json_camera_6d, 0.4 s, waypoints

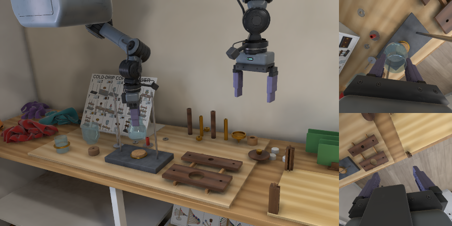R 244 -53 914, 7 94 32, 72 18 -67, 94. L -134 29 1274, 7 94 33, 1 34 -94, 53. Base. Camera 611, -7 -94 -33
{"right": {"position": [0.244, -0.053, 0.914], "rotation": [0.695, -0.277, 0.663, 0.716, 0.182, -0.674], "gripper": 0.094}, "left": {"position": [-0.134, 0.029, 1.274], "rotation": [0.998, -0.067, -0.013, 0.011, 0.335, -0.942], "gripper": 0.053}, "base": [0.000, 0.000, 0.000]}

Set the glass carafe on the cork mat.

{"right": {"position": [0.244, -0.053, 0.914], "rotation": [0.695, -0.278, 0.663, 0.716, 0.183, -0.674], "gripper": 0.094}, "left": {"position": [-0.133, 0.058, 1.250], "rotation": [0.997, -0.071, -0.014, 0.011, 0.336, -0.942], "gripper": 0.043}, "base": [0.000, 0.000, 0.000]}
